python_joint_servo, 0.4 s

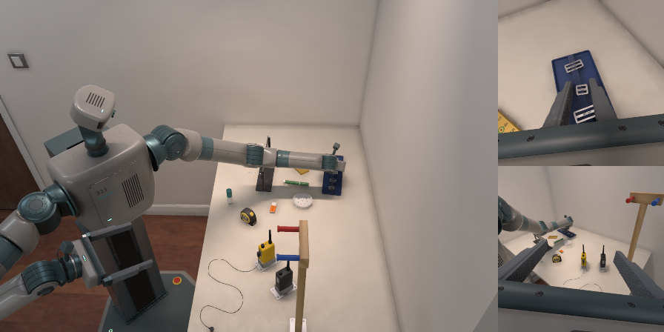R joints 70 70 -52 144 -59 34 -7, 389 -88 1274, 10 96 -27, 97 -16 -20, 128. L joints 7 53 20 49 -2 -74 -97, 279 1002 802, -32 66 -68, 90 44 0, 32. Torso joints 764. Base. Camera 1192 -345 2249, -56 49 -67, 68 73 -4
right.servo_j([1.229, 1.223, -0.905, 2.507, -1.031, 0.601, -0.116])
right.gripper.move(0.128)
left.servo_j([0.129, 0.925, 0.346, 0.853, -0.033, -1.286, -1.702])
left.gripper.move(0.032)
torso.move(0.764)
base.move(0.000, 0.000, 0.000)

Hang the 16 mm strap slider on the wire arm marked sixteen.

left.servo_j([0.133, 0.926, 0.344, 0.850, -0.033, -1.285, -1.703])
left.gripper.move(0.019)
base.move(0.000, 0.000, -0.001)
